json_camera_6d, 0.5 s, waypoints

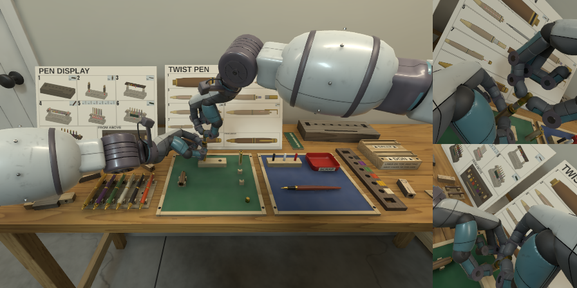R -32 -26 622, 0 85 53, -61 -42 67, 0, tips 24 44 133, 27 70 135, 9 54 80. L -31 20 652, 91 30 28, 12 45 -89, 1, tips 25 -42 134, 28 -70 136, 9 -56 79. Base. Head 0 32. Camera 421, 0 -84 -53
{"right": {"position": [-0.032, -0.026, 0.622], "rotation": [-0.795, 0.324, -0.513, -0.607, -0.421, 0.674], "gripper": 0.000, "thumb": [0.024, 0.044, 0.133], "index": [0.027, 0.070, 0.135], "middle": [0.009, 0.054, 0.080]}, "left": {"position": [-0.031, 0.020, 0.652], "rotation": [0.390, -0.842, -0.372, 0.122, 0.448, -0.886], "gripper": 0.001, "thumb": [0.025, -0.042, 0.134], "index": [0.028, -0.070, 0.136], "middle": [0.009, -0.056, 0.079]}, "base": [0.000, 0.000, 0.000], "head": [0.004, 0.564]}

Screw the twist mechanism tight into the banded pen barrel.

{"right": {"position": [-0.032, -0.025, 0.620], "rotation": [-0.960, -0.145, 0.238, 0.279, -0.515, 0.811], "gripper": 0.001, "thumb": [0.025, 0.053, 0.128], "index": [0.028, 0.061, 0.131], "middle": [0.009, 0.056, 0.079]}, "left": {"position": [-0.032, 0.019, 0.652], "rotation": [0.392, -0.845, -0.365, 0.123, 0.441, -0.889], "gripper": 0.000, "thumb": [0.030, -0.059, 0.127], "index": [0.032, -0.050, 0.120], "middle": [0.009, -0.056, 0.080]}, "base": [0.000, 0.000, 0.000], "head": [0.003, 0.565]}
